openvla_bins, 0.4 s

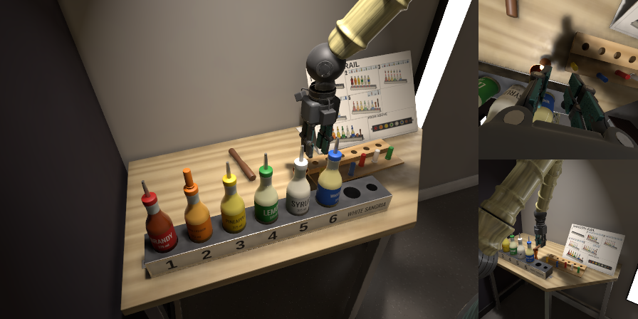R 210 -37 777, 6 79 61, 96 -21 18, 34. Camera 623, -6 -79 -61

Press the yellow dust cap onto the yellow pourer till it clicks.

158 148 167 128 128 128 78
